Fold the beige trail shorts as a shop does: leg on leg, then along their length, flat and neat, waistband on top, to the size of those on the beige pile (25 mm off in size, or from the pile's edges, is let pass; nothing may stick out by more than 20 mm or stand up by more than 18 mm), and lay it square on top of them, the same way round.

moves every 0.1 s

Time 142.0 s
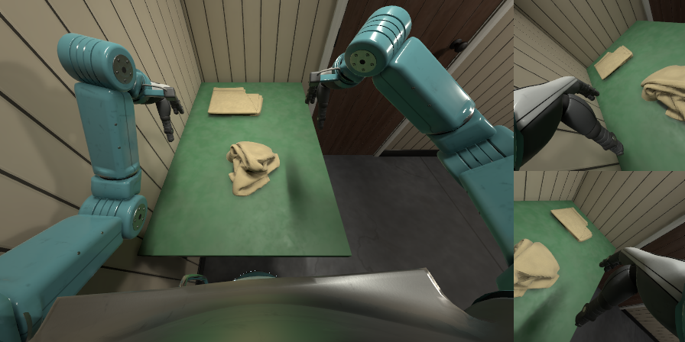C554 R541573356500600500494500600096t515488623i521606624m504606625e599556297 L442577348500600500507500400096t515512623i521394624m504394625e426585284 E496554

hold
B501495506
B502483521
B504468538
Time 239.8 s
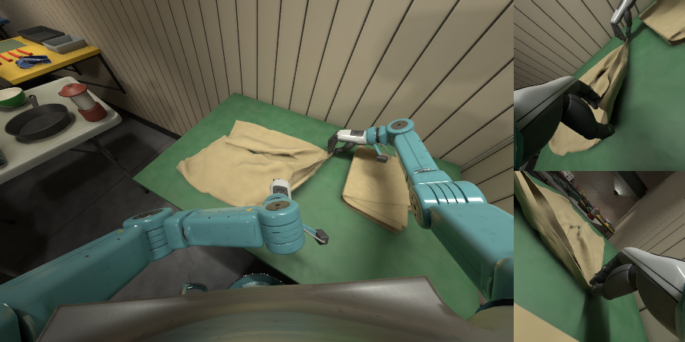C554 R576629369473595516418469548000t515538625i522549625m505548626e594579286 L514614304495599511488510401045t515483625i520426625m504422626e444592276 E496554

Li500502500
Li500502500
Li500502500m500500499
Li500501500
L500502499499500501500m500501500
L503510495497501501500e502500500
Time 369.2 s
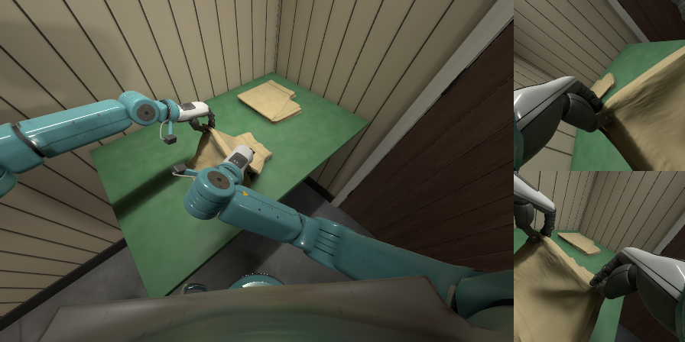C554 R486598328489590543558471576000t508545622i521549625m504565623e539597273 L458598369516594530429532438002t518465624i521447625m505449626e390548284 E496554

R504483512504499498500 L502483510506497495500
R505483513504499498500 L503483511506497495500
R505483514503499498500 L503483512506497496500
R505483514503499499500e505490516 L504483513507497496500
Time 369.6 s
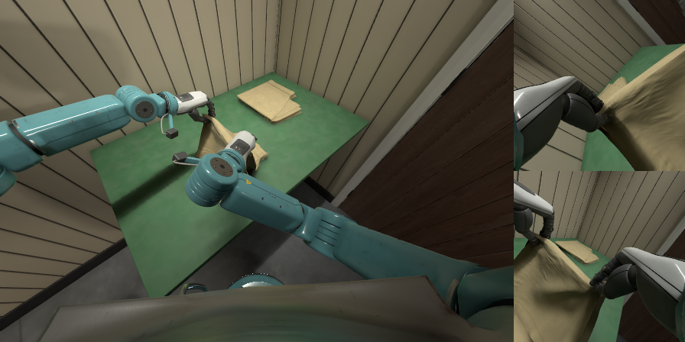C554 R488590333491588547556466575000t508546622i521549625m504565623e539594278 L459590374520590539434542438002t518465624i521446625m505449626e390548284 E496554

R505483515503499498500e507488518 L503483514507497496500
R506483515503499498500e507488518 L504483514506497496500
R506483516503498498500e508487518 L504483514506497496500
R506482516504498498500e509485519 L503483515507497496500
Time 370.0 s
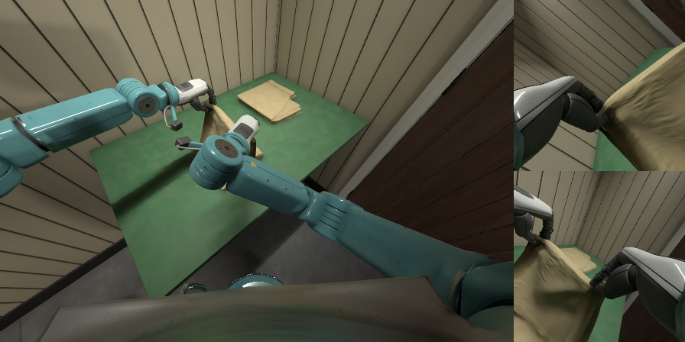C554 R490583340492586551554461575000t508546622i521549625m504565623e542589285 L461583380524585548440551439002t518465624i521446625m505449626e392548285 E496554

R506482517504499498500e510483519 L504483516507497496500
R506483518503499498500e510482520 L504483516506497496500
R507483519503499498500e511481519 L504483517506497496500
R507482519503499498500e510484515 L504483518507497496500
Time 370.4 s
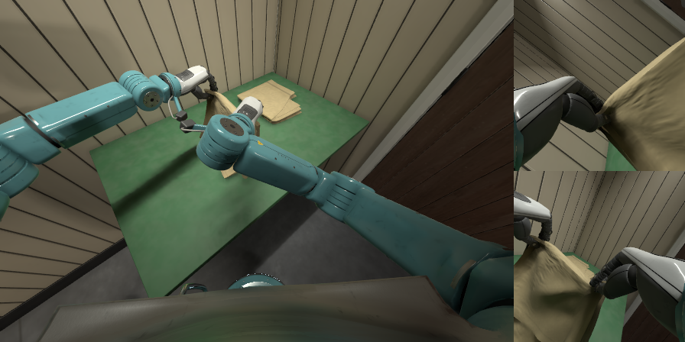C554 R493575348494583555551456574000t508546622i521549625m504565623e547581294 L463576387526578556445560442002t517465624i521446625m505449626e396550288 E496554

R507482519503499499500e507487511 L505483518507497496500
R507483519503499499500 L505483518506497496500
R507483520504499498500 L505483519507497496500
R507483521504499498500 L505483519507497496500
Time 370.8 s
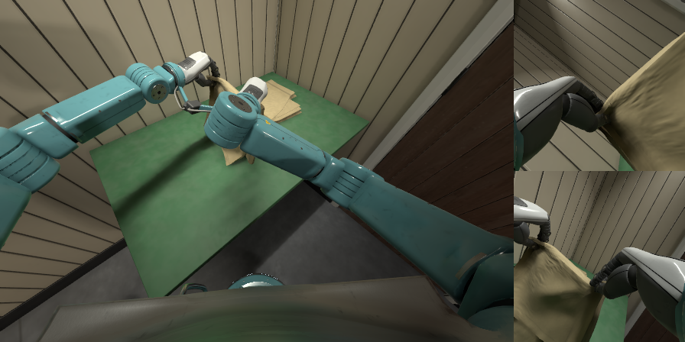C554 R496568357495581558549451572000t508546622i521549625m504565623e549576298 L465568396528571565452569446002t517464624i521446625m505449626e401551291 E496554

R508482521503499498500 L505483519507497496500
R508482522503498498500 L505482520507497496500
R508483522504498498500 L505483521506497496500
R509483523504499498500 L506483522506497496500
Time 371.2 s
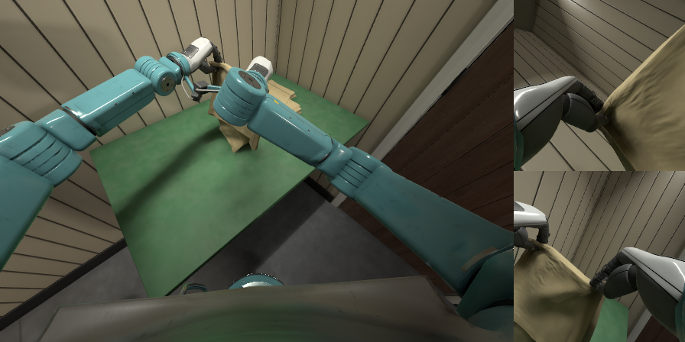C554 R499560366496578562546446571000t508546622i521549625m504565623e552572301 L467561404529563572458576451002t517464624i521446625m505449626e409551295 E496554

R509483523503499498500e507485508 L506483523507497495500
R508483522503499498500 L505485521506497496500
R505489514 L503489513504498498500
hold
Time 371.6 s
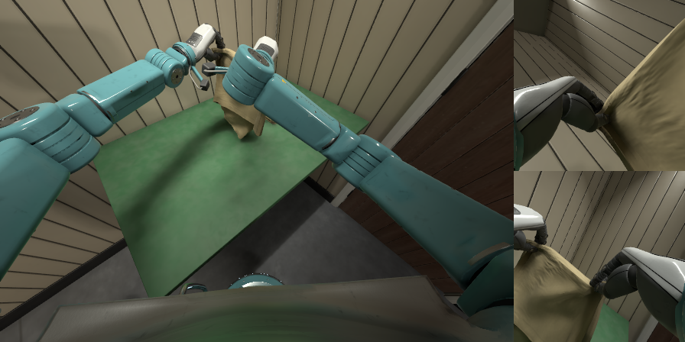C554 R502554375497576565544442569000t508546622i521549625m504565623e554567304 L470555413530556578464582455002t517464624i521446625m505448626e418546299 E496554

hold
R500500499
hold
hold
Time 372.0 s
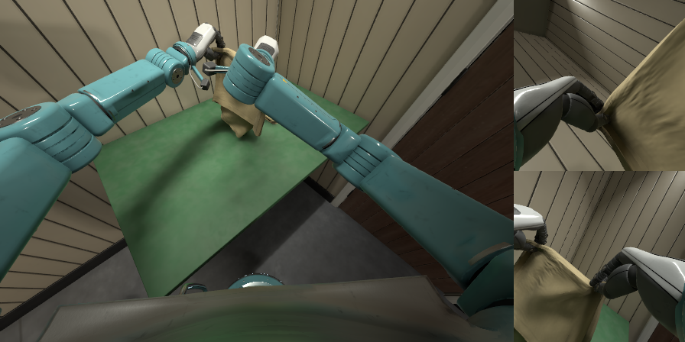C554 R502554375497576565544442569000t508546622i521549625m504565623e554567304 L470555413530555578464582455002t517464624i521446625m505448626e418546299 E496554

hold
hold
hold
hold
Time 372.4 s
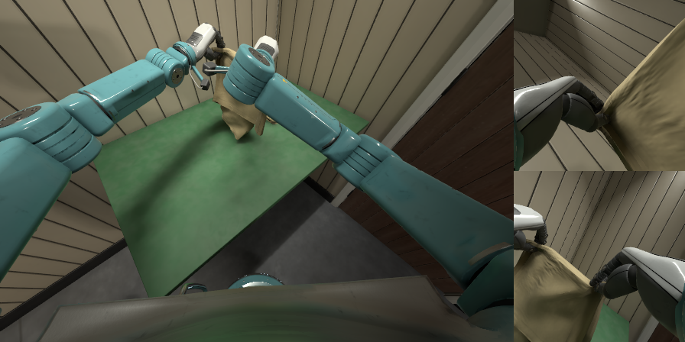C554 R502554375497576565544442569000t508546622i521549625m504565623e554567304 L470555413529555578464582455002t517464624i521446625m505448626e418546299 E496554

hold
hold
hold
hold
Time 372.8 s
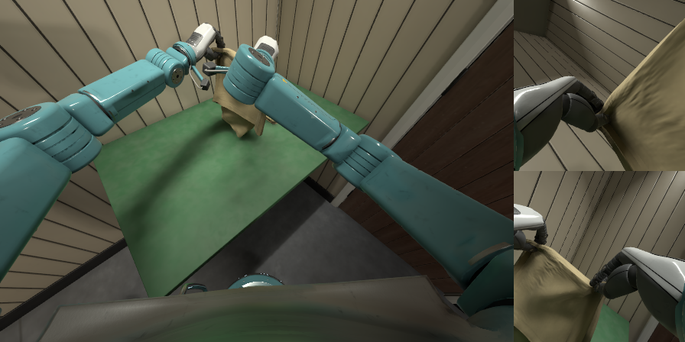C554 R502554375497576565544442569000t508546622i521549625m504565623e554567304 L470555413529555578464582455002t517464624i521446625m505448626e418546299 E496554

hold
hold
hold
hold
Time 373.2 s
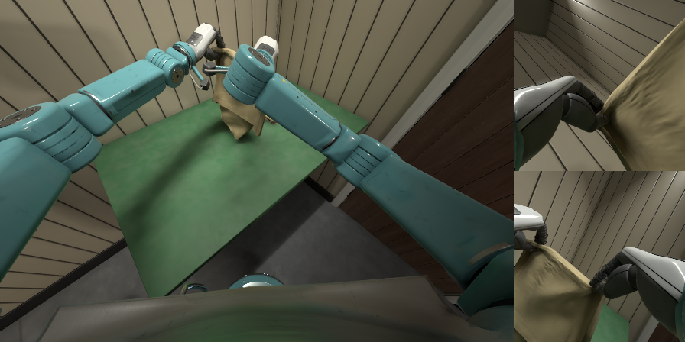C554 R502554375497576565544442569000t508546622i521549625m504565623e554567304 L470555413529555578464582455002t517464624i521446625m505448626e418546299 E496554

hold
hold
hold
hold
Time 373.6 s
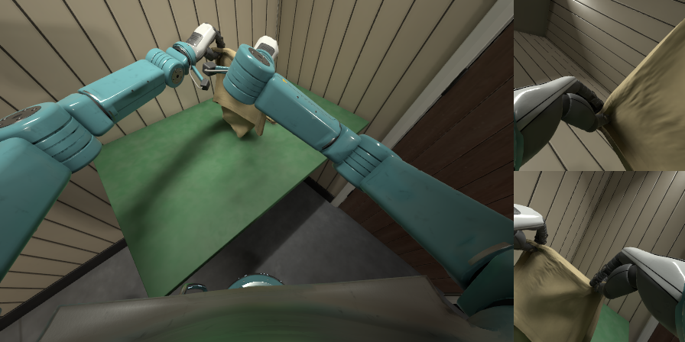C554 R502554375497576565544442569000t508546622i521549625m504565623e554567304 L470555413529555578464582455002t517464624i521446625m505448626e418546299 E496554

hold
hold
hold
hold
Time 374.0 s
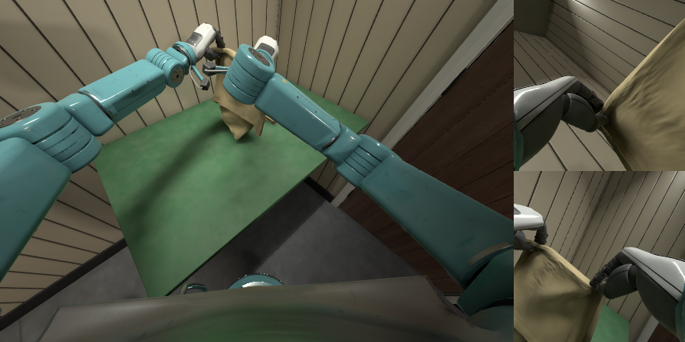C554 R502554375497576565544442569000t508546622i521549625m504565623e554567304 L470555413529555578464582455002t517464624i521446625m505448626e418546299 E496554

hold
hold
hold
hold
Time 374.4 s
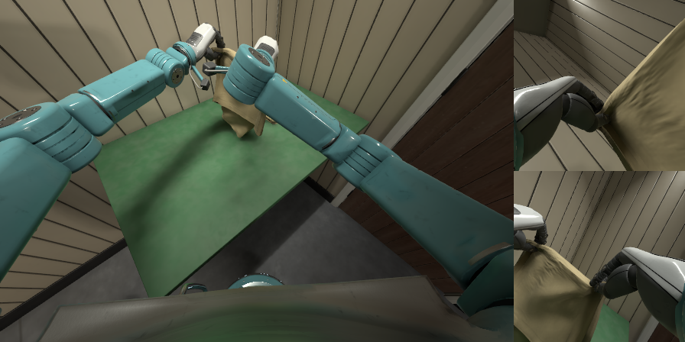C554 R502554375497576565544442569000t508546622i521549625m504565623e554567304 L470555413529555578464582455002t517464624i521446625m505448626e418546299 E496554

hold
hold
hold
hold
